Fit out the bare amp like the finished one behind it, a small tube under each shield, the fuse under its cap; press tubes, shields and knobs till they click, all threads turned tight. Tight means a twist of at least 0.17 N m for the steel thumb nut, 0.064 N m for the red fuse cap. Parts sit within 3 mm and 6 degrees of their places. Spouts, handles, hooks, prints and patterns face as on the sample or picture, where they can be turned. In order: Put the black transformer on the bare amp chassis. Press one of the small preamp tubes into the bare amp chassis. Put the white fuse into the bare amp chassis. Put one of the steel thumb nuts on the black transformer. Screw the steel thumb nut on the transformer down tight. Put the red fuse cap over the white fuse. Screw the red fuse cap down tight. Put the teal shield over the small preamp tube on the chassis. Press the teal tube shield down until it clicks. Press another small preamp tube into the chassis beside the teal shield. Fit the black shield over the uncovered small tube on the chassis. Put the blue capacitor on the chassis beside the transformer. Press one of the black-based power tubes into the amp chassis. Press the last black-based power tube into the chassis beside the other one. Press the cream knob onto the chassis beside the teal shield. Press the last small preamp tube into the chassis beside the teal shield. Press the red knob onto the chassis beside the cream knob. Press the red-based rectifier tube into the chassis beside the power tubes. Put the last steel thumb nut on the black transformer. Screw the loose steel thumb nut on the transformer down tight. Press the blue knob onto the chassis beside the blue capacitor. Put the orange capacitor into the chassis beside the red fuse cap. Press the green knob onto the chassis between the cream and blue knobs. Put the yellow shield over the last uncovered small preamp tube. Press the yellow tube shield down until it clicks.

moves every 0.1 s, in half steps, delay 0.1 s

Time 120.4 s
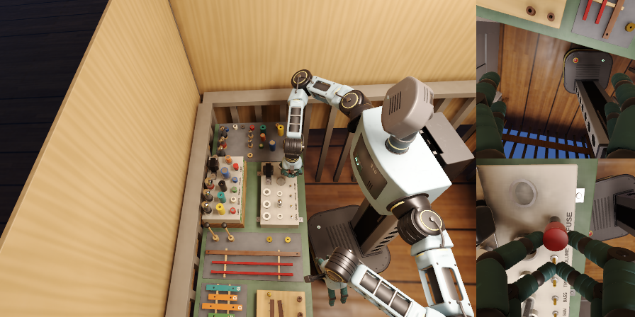C559 R522812414500600500600500495019t519482630i519518631m481507627r481494627e540747487 L541764290500600500480500598112t519566631i519434631m481434631r481566631e605724251

R501510502
R502512499
R502512499
R502514499
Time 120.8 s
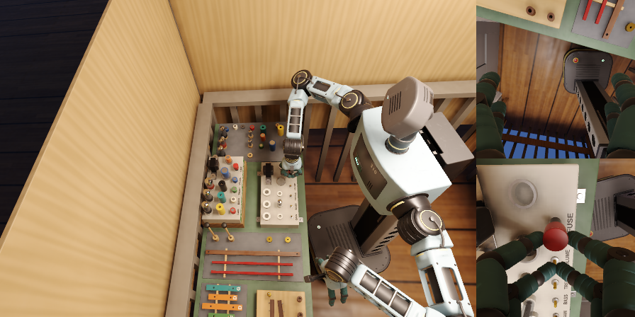C559 R522814414500600500600500495019t519482630i519518631m481507627r481494627e540747487 L541764290500600500480500598112t519566631i519434631m481434631r481566631e605724251

R502514501
R502514501
R502510501
hold
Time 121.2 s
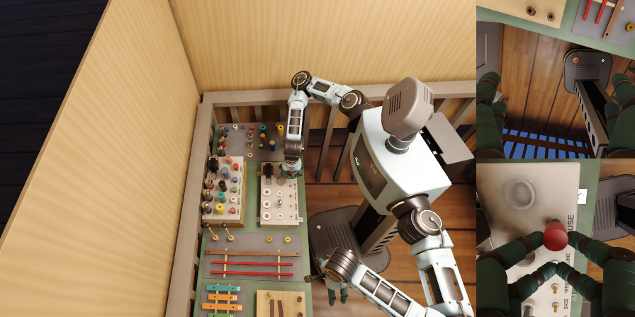C559 R522816414500600500600500495019t519482630i519518631m481507627r481494627e540748487 L541764290500600500480500598112t519566631i519434631m481434631r481566631e605724251

hold
R502502499
hold
hold
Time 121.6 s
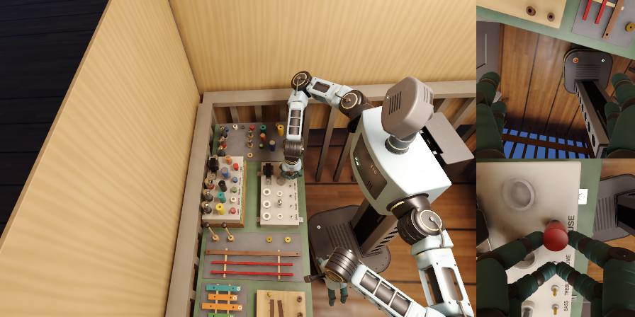C559 R522817414500600500600500495019t519482630i519518631m481507627r481494627e540748487 L541764290500600500480500598112t519566631i519434631m481434631r481566631e605724251

hold
R501498502500508500500
R499498502500518500500t500508498i500488496m500496499r500503499
R498498501500522500500t500503500i500496499m500499500r500501500
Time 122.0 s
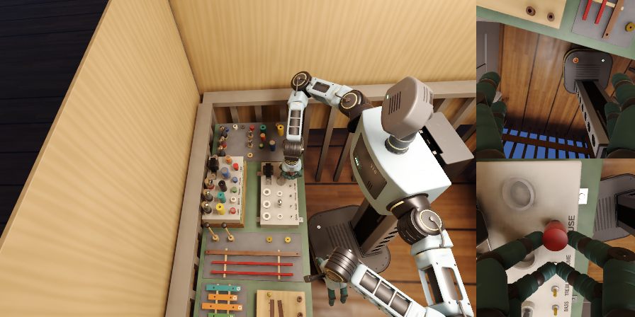C559 R521817414500600500600500493019t519482630i519518631m481507627r481494627e540748487 L541764290500600500480500598112t519566631i519434631m481434631r481566631e605724251

R498498501500522500500t500499500i500501500m500501500r500499500
R499498502500520500500t500497500i500503500m500503500r500497500
R498498501500516500500t500500499i500499499m500500499r500500499
R501498496500502500500t500499500i500501500m500502500r500499500
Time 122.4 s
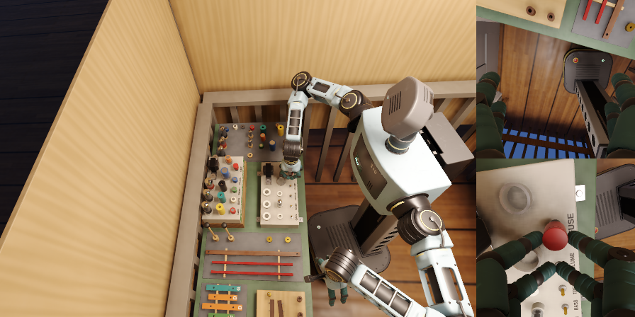C559 R521817414500600500598500481024t519480631i519520631m481508627r481492627e541749487 L541764290500600500480500598112t519566631i519434631m481434631r481566631e605724251

R503496489498486501500t500498500i500502500m500502500r500498500
R505494482498474501500
R506494479498470501500t500500501i500501500m500509504r500490504
R513496481500476500500t500505499i500493498m500502502r500497502
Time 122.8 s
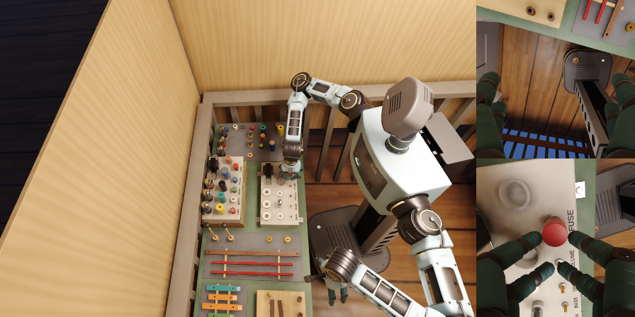C559 R521816412500600500599500488027t519478631i519521631m481510627r481490627e539749485 L541764290500600500480500598112t519566631i519434631m481434631r481566631e605724251

R518496484t500503500i500497500m500507503r500492503
R521498487t500503499i500495499m500499500r500501500
R519498494t500500501i500501501m500505502r500496502
R511500515
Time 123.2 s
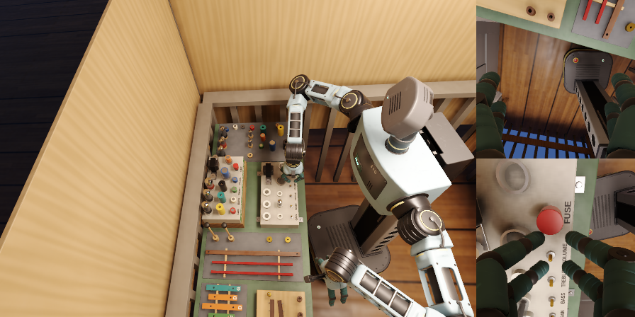C559 R523816410500600500600500496020t519481631i519518630m481515630r481484630e538750484 L541764290500600500480500598112t519566631i519434631m481434631r481566631e605724251

R502500541
R503500558m500502500
R506502567t501502499r500499500
R489502552t501507498
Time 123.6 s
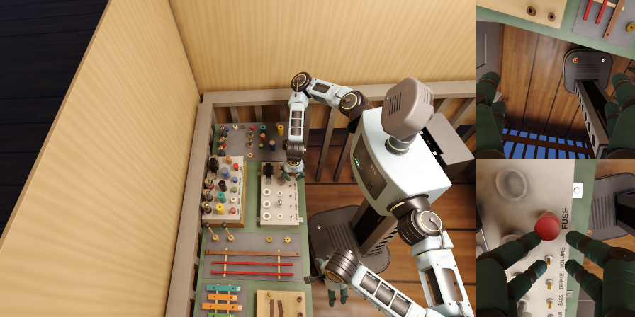C559 R523816414500600500600500497027t518475633i519518631m481519631r481482631e543747489 L541765289500600500480500598112t519566631i519434631m481434631r481566631e605724251

R465502523t501509498
R464500486t500504499
R480498456t500501500
R490498440t500499500e457526457
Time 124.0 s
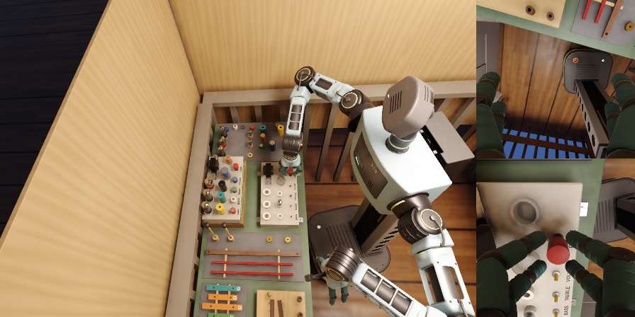C559 R520816418501600500600499496020t519483631i519519631m481519631r481482631e542747488 L541764290500600500480500598112t519566631i519434631m481434631r481566631e605724251

R493498435i500496499
R515500454i500491498
R541500483t500499500i500490498
R543500518i500496499
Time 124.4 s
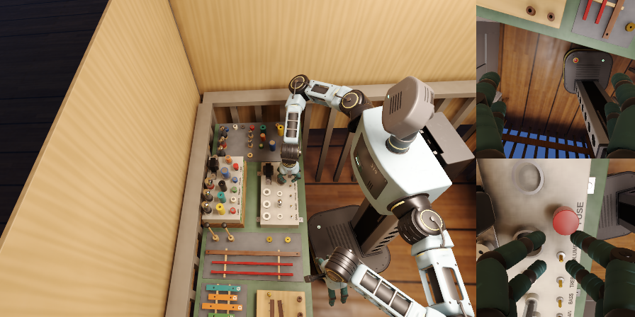C559 R520816409500600500600500496021t519482631i519520631m481519631r481482631e537751483 L541765290500600500480500598112t519566631i519434631m481434631r481566631e605723251

R525500547i500499500
R512500561i500501500
R509502564
R489502547t501507499
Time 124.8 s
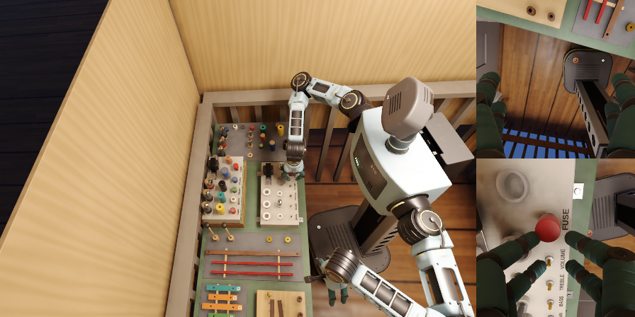C559 R523816415500600500600500496026t518475632i519517631m481519631r481482631e543746489 L541765290500600500480500598112t519566631i519434631m481434631r481566631e605723251

R465500521t500509498
R464498486t500505499
R480498456t500501500
R490500440t500498500
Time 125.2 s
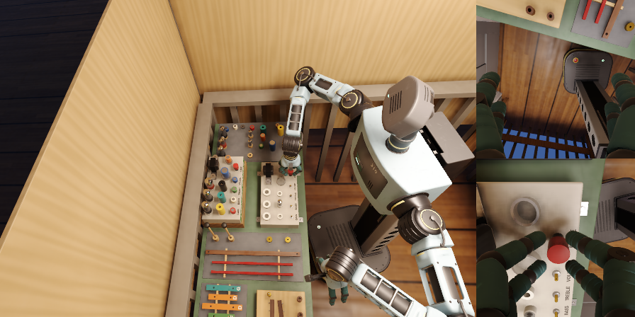C559 R520816418501600500600499496020t519483630i519519631m481519631r481482631e542747488 L541764290500600500480500598112t519566631i519434631m481434631r481566631e605723251

R493498435
R515500454t500499500i500492499
R541500483i500491499
R541500519i500496499
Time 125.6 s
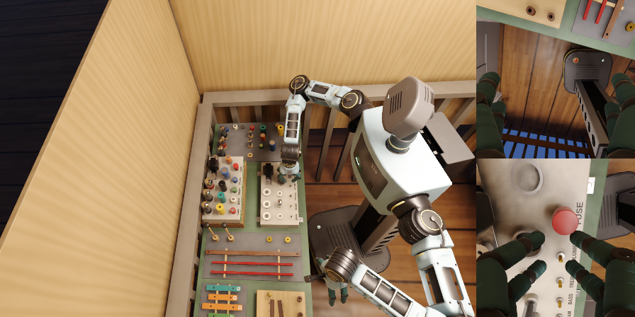C559 R520816409501600500600499496022t519481631i519520631m481519631r481482631e537751483 L541765290500600500480500598112t519566631i519434631m481434631r481566631e605723251

R525500547i500499500
R512500561i500501500
R510502566
R489502547t501507499
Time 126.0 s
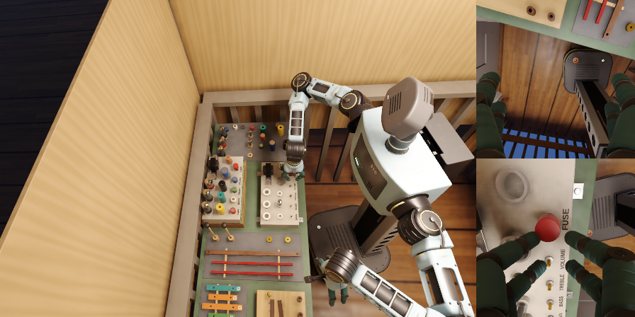C559 R523816415500600500600500497026t518475632i519517631m481519631r481482631e543747489 L541765290500600500480500598112t519566631i519434631m481434631r481566631e605723251

R467502521t501509499
R464500486t500504499e473506481
R478498456t500501500
R488498441t500499500
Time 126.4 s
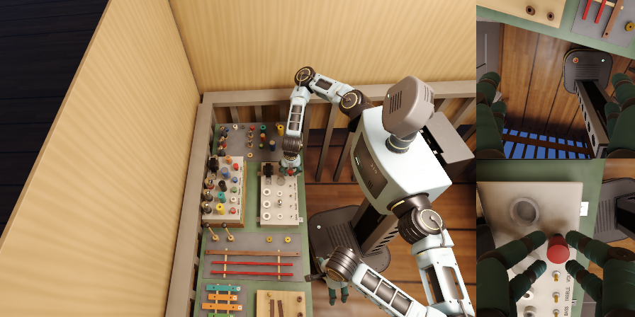C559 R520816418501600500600499496020t519483631i519519631m481519631r481482631e541747488 L541764290500600500480500598112t519566631i519434631m481434631r481566631e605724251

R488498435
R489500451t500499500i500491498
Ri500490498
Ri500496499
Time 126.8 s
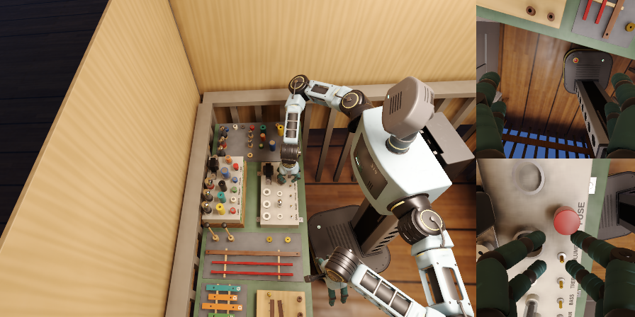C559 R518816409501600500600499496022t519482631i519520631m481519631r481482631e536751482 L541764290500600500480500598112t519566631i519434631m481434631r481566631e605724251

Ri500499500
R502498501i500501500
hold
R515500502
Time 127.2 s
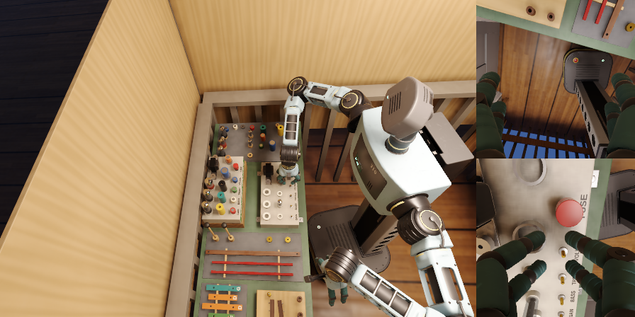C559 R518816408500600500600500496020t519482631i519518631m481519631r481482631e536751482 L541764290500600500480500598112t519566631i519434631m481434631r481566631e605724251

R541500504
R550500518
R534500538
R515500556
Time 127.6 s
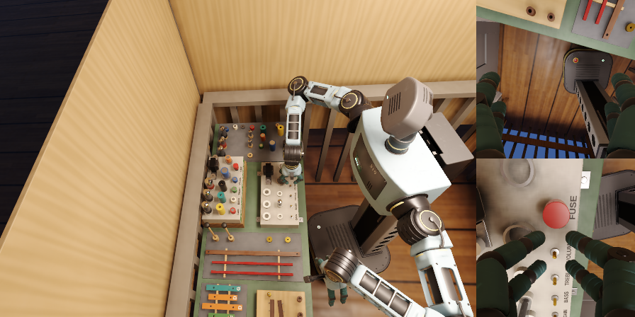C559 R523816409500600500600500496020t519482631i519518631m481519631r481482631e539750485 L541764290500600500480500598112t519566631i519434631m481434631r481566631e605724251

R512500565500500500500
R506502561t501498499i500506500m500505500r500494500
R496502541
R486500508500494500500
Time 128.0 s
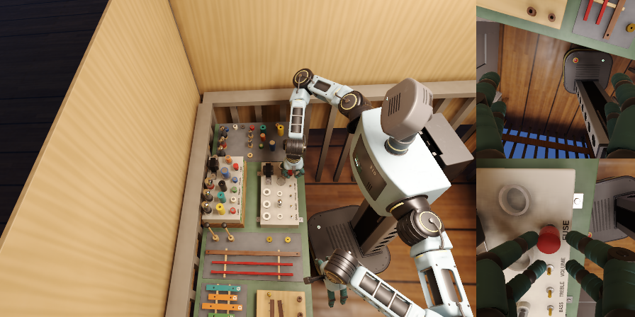C559 R524817418500600500600500496028t518476631i519521631m481521631r481479631e545745491 L541765290500600500480500598112t519566631i519434631m481434631r481566631e605724251

R486498475500480500500r500498500
R493498462500468500500
R502500472500462500500
R505500488501466502500
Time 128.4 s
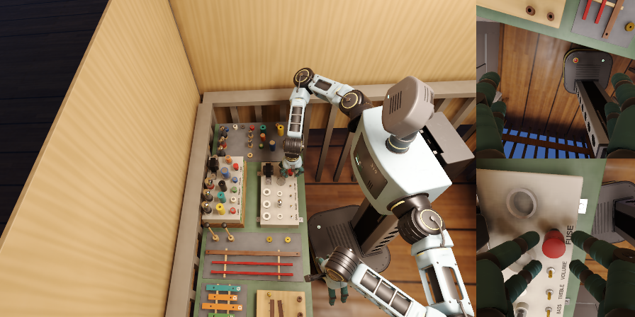C559 R522816415500600500600500508032t519476631i519524631m481524631r481476631e541747488 L541764290500600500480500598112t519566631i519434631m481434631r481566631e605724251

hold
hold
R502500501500496500500
hold
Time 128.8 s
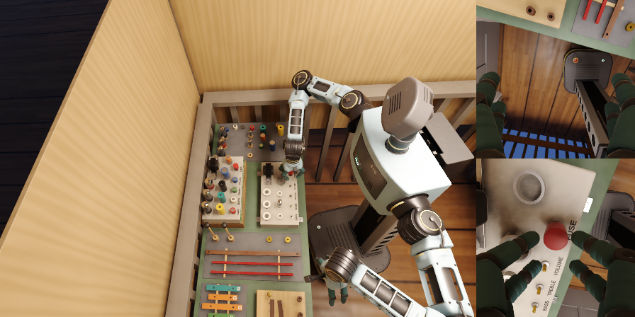C559 R523816415500600500598501520032t519476631i519524631m481524631r481476631e541748488 L541764290500600500480500598112t519566631i519434631m481434631r481566631e605724251

hold
Rt500505500i500496500m500495500r500505500
R504500501
R504502501i500496500m500495500r500505500
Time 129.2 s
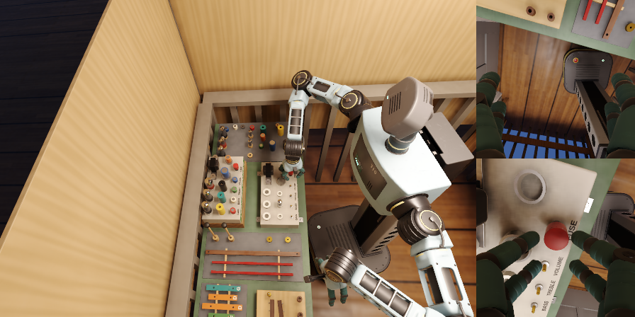C559 R522817414500600500598500521028t519478631i519523631m481522631r481478631e541748488 L541764290500600500480500598112t519566631i519434631m481434631r481566631e605724251

Rt500504500i500496500m500496500r500504500
R502504499t500502499i500498499m500497499r500503499
R502504499500502500500t500508497i500489496m500489496r500512496
R500502500500514500500t500514494i500479491m500479491r500521490
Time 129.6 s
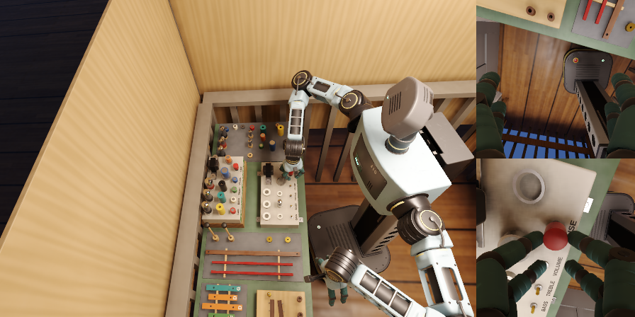C559 R523817414500600500598500521022t519481631i519520631m481517631r481483631e541748487 L541764290500600500480500598112t519566631i519434631m481434631r481566631e605724251

R498500501500528500500t500518492i500473487m500475487r500525487
R496498501500538500500t500517493i500474488m500483491r500517491
R496498501500542500500t500518493i500473487m500486492r500515492
R496498501500542500500
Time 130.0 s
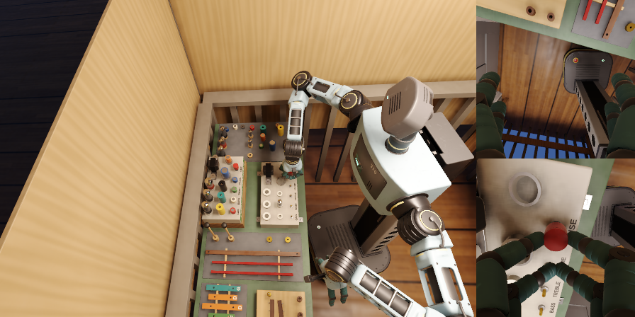C559 R522817414500600500600500506019t518483630i519518630m481505626r481495626e541748487 L541764290500600500480500598112t519566631i519434631m481434631r481566631e605724251

R496498501500542500500
R498498501500534500500
R498498501500526500500
R500498500500518500500
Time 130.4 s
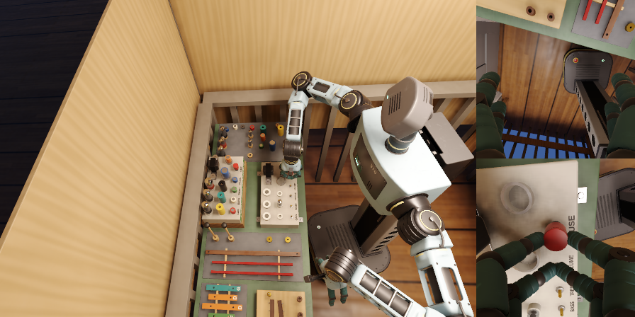C559 R521817414500600500599500484019t518483630i519518630m481506626r481495626e541749487 L541764290500600500480500598112t519566631i519434631m481434631r481566631e605724251

R500498500500516500500
R500498500500516500500
R500498500500514500500
R501498502500510500500
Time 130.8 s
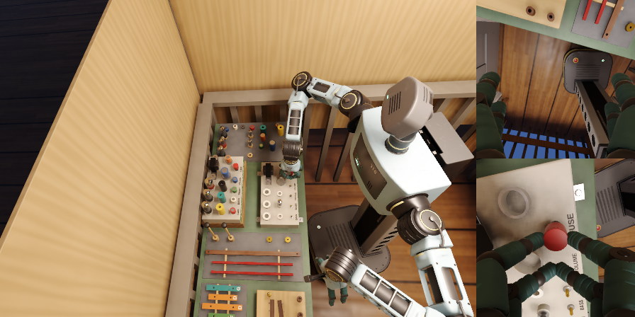C559 R521817414500600500597500475019t518483630i519518630m481506626r481495626e541749487 L541764290500600500480500598112t519566631i519434631m481434631r481566631e605724251

hold
hold
hold
R502498499500498500500t501509497i500486495m500493497r500507497
R504496499500494500500t501500500i500499500m500499500r500499500
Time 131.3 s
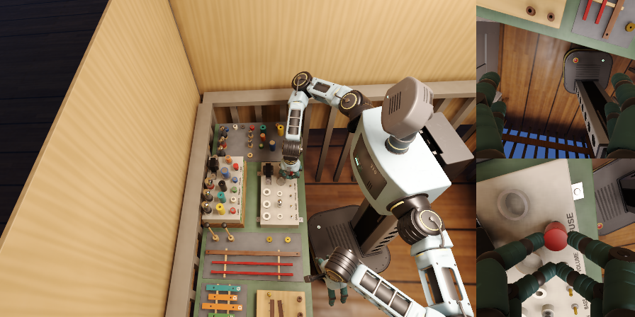C559 R520817415500600500596500473019t518483630i519518630m481506626r481495626e541749487 L541764290500600500480500598112t519566631i519434631m481434631r481566631e605724251

R504496499500492500500t500498500i500502500m500502500r500498500
R504496501500490500500t500496500i500504500m500504500r500496500
R504496501t500495500i500505500m500510502r500490502
R503492503t500498500i500503500r500491502
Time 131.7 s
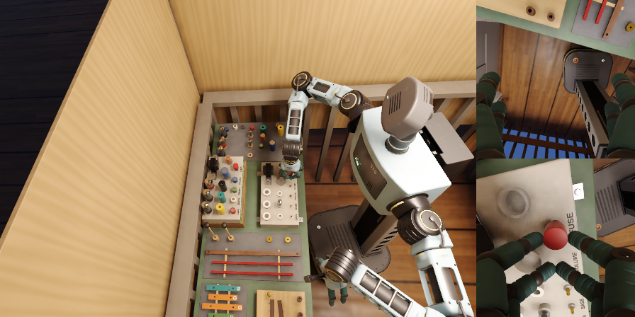C559 R521817414500600500597500478026t518479630i519521630m481509627r481491627e541749487 L541764290500600500480500598112t519566631i519434631m481434631r481566631e605724251

R499478509500494500500t500493500i500507500m500516503r500484503
R494466521500486500500t501494501m500514503r500487503
R486468544500466500500m500511502r500489502
R479478567501442502500m500507501
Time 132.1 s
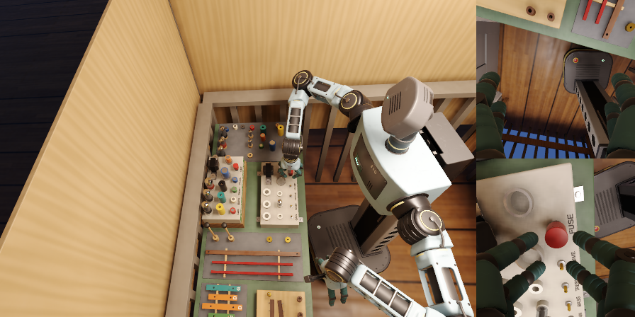C559 R520814416500600500598500481037t518473631i519527631m481522630r481478630e542747488 L541764290500600500480500598112t519566631i519434631m481434631r481566631e605724251

R473490583501426502500r500496500
R472496592501420502500
R472498592500418500500
R472498592500416500500i500500501
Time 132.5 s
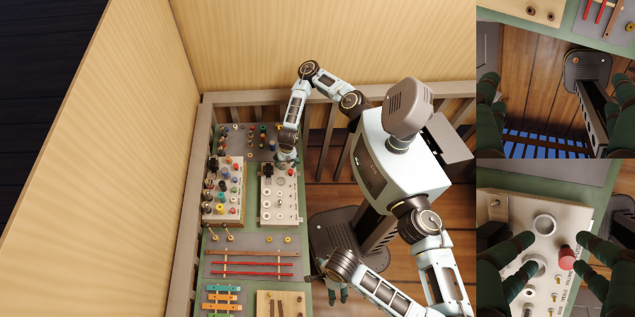C559 R516811429500600500597500523041t519471631i519529631m481528631r481472631e551738496 L541764290500600500480500598112t519566631i519434631m481434631r481566631e605724251

R472498592500416500500
R470498593501416502500
R470500593501416502500
R472500592501416502500
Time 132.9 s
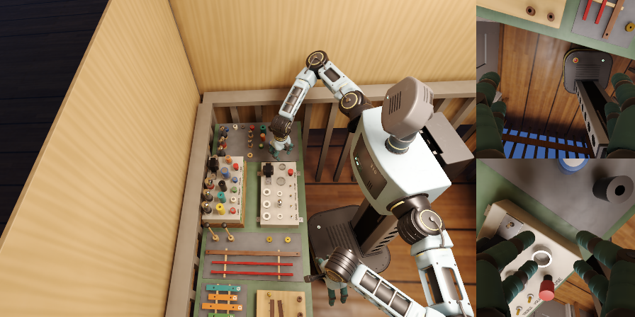C559 R511811444500600499576500565042t519471631i519529631m481529631r481471631e558731500 L541764290500600500480500598112t519566631i519434631m481434631r481566631e605724251

R472500592501416502500
R472500592501416502500
R472498592501416502500
R470498593501414502500
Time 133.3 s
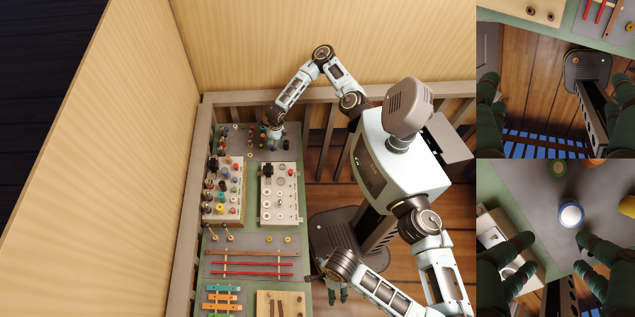C559 R506812460500600499538501592042t519471631i519529631m481529631r481471631e563727502 L541764290500600500480500598112t519566631i519434631m481434631r481566631e605724251

R470498593501414502500
R470498595502416501500
R472500592502416501500
R472500592501416502500
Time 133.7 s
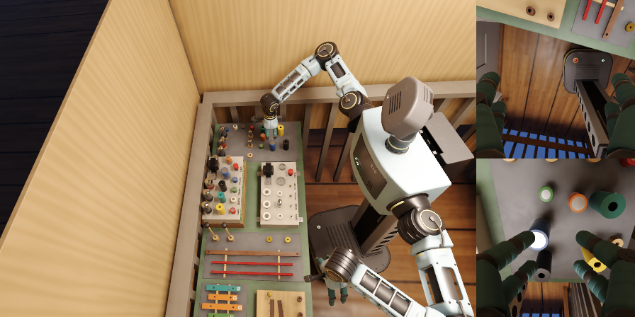C559 R500811475500600499491501600042t519471631i519529631m481529631r481471631e565725502 L541764290500600500480500598112t519566631i519434631m481434631r481566631e605724251

R473506590501418502500
R475512583501426502500
R483526560502448501500
R491534532
